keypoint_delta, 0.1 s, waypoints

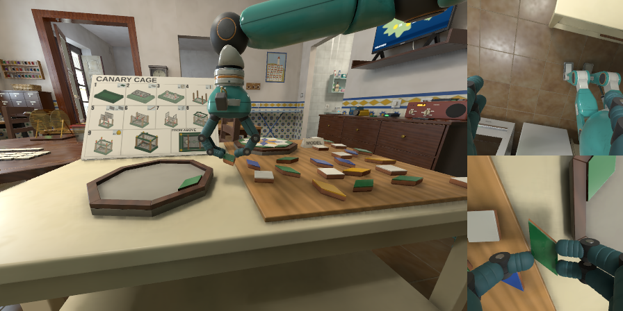R -10 106 361, -1 100 -1, -99 -1 11, 20, tips 0 -20 130, 12 18 131, -12 18 131. L -401 -113 -21, 0 100 0, 95 0 32, 126, tips 0 75 145, 12 -74 147, -12 -74 147. Base. Head -19 16. Camera 155, 0 27 96, 100 0 0

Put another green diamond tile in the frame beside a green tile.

R436509498485500504514500498t500505497i500497499m500496498 L501500500499500501499499501 B500500500 E501500
